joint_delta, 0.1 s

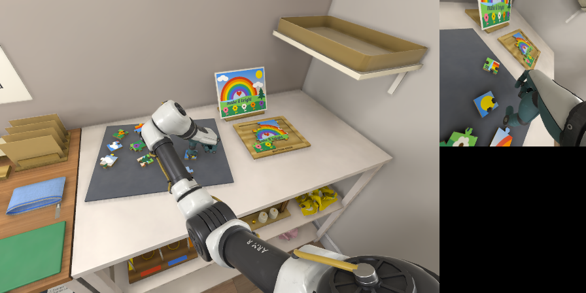R joints 47 0 68 -39 -109 82, 565 -340 45, -1 0 -100, -10 -100 0, 30, tips 16 16 107, 16 78 107, 6 44 74, -10 41 65, -22 39 59. Torso joints 275. Base. Head -35 38. Camera 108 -53 579, 58 -45 -68, -58 -81 5

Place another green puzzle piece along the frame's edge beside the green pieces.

R528432444459520522501t500500500i500499500m500500500r500500499l500500500 B500500500
